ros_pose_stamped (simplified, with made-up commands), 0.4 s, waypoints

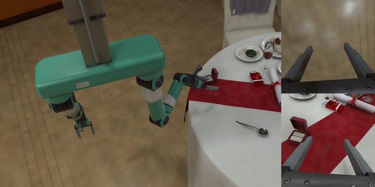R 205 -583 857, 18 -80 -57, -98 -21 0, 80. L 338 211 542, 0 0 -100, 0 100 0, 80. Base. Camera -1073 -26 2195, 71 -8 -70, -23 -97 -12
right_pose: {position: {x: 0.2054, y: -0.5826, z: 0.8566}, orientation: {x: 0.690, y: -0.556, z: 0.361, w: 0.291}}
right_gripper: {position: 0.0800}
left_pose: {position: {x: 0.3375, y: 0.2109, z: 0.5418}, orientation: {x: 0.000, y: 1.000, z: 0.000, w: 0.000}}
left_gripper: {position: 0.0800}
base: {forward: 0.0000, left: 0.0000, turn_left: 0.000}

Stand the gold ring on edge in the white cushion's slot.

right_pose: {position: {x: 0.2055, y: -0.5825, z: 0.8423}, orientation: {x: 0.690, y: -0.555, z: 0.361, w: 0.291}}
left_pose: {position: {x: 0.3365, y: 0.2107, z: 0.5273}, orientation: {x: 0.000, y: 1.000, z: 0.000, w: 0.000}}
base: {forward: 0.0000, left: 0.0001, turn_left: 0.000}
